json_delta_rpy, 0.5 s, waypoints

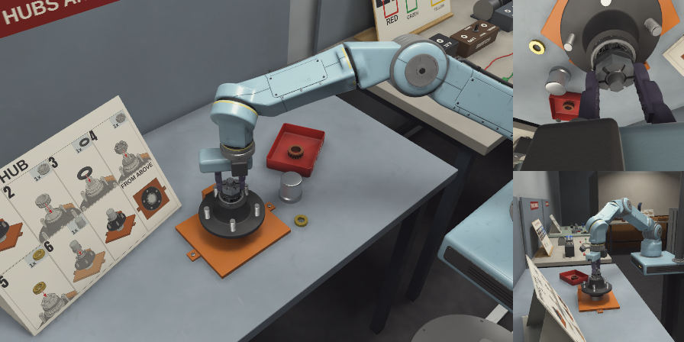R 513 506 1016, 0 0 -100, 54 84 0, 35. Base. Camera -83 948 1755, 56 -46 -69, -64 -77 0

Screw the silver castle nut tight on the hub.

{"arm": {"position": {"x": -7.7, "y": 15.4, "z": -1.2}, "rotation": {"roll": -0.6, "pitch": 0.0, "yaw": -59.4}, "grip": 0.00}, "base": {"forward": 0.0, "left": -0.1, "turn_left": 0.0}}
